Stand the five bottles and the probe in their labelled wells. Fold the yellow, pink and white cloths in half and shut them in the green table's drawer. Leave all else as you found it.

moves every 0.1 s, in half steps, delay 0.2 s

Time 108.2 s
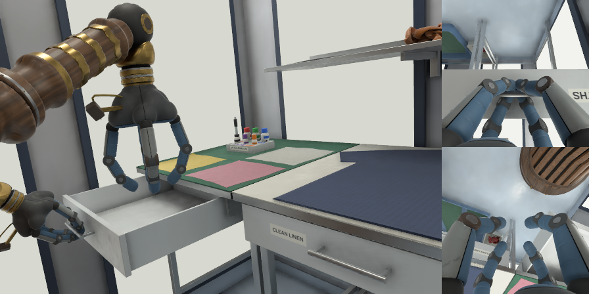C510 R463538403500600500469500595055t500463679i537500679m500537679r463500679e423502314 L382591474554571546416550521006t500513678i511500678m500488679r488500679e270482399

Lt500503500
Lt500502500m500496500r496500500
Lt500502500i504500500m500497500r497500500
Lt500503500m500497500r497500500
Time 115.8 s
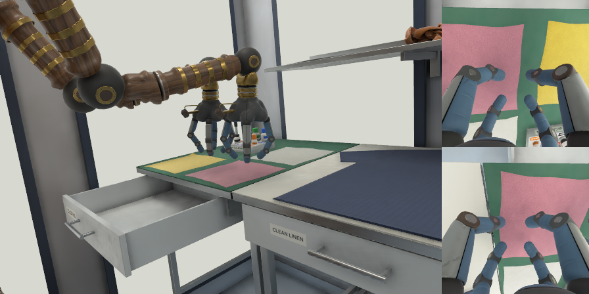C510 R514551503491599511509490599058t500461679i539500679m500539679r461500679e427489448 L484550542492599511401491509059t500540678i539500679m500461679r461500678e393491498

hold
hold
hold
hold
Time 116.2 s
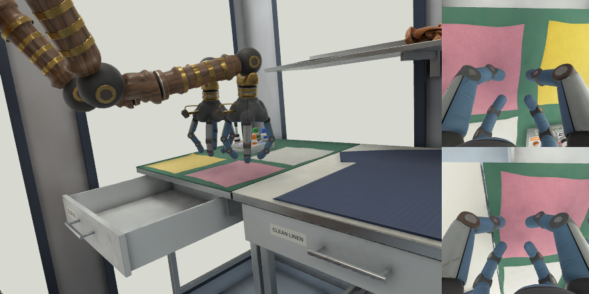C510 R515551504491599510509490599058t500461679i539500679m500539679r461500679e428489448 L484551543491599510401490508059t500540678i539500679m500461679r461500678e393491498

hold
hold
Re515504490
R500498500e523512475
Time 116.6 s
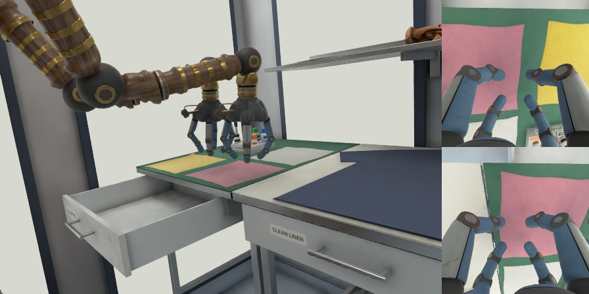C510 R514551503491599510509490599058t500461679i539500679m500539679r461500679e428489448 L484551543491599511401491509059t500540678i539500679m500461679r461500678e393491498

Re526514472
Re524512474
Re523510475
Re525510476
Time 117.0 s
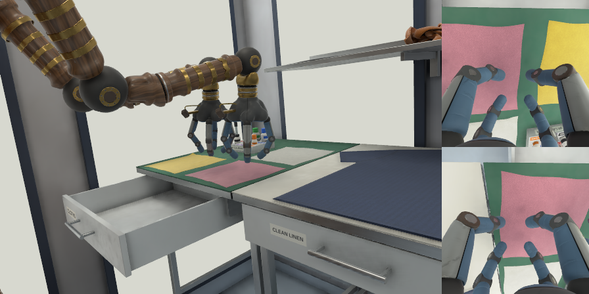C510 R515551503491599510509491599058t500461679i539500679m500539679r461500679e432492442 L484551543491599511401491508059t500540678i539500679m500461679r461500678e393491498

Re525508476
Re523506478
Re522504482
hold
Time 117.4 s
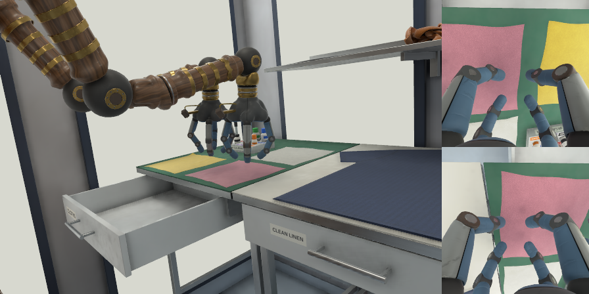C510 R515551503491599510509491599058t500461679i539500679m500539679r461500679e436494436 L484551543491599511401491508059t500540678i539500679m500461679r461500678e393491498

hold
R497498500
hold
hold
R500502500 L499502501
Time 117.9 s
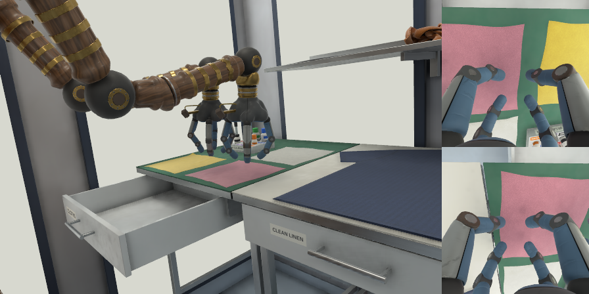C510 R514551503491599510509490599058t500461679i539500679m500539679r461500679e437495434 L484551543491599511401491508059t500540678i539500679m500461679r461500678e393491498

R499508501 L500508503
R499516504 L500518506
R500524508 L500526508500498500500
R500530511500498500500 L500532511
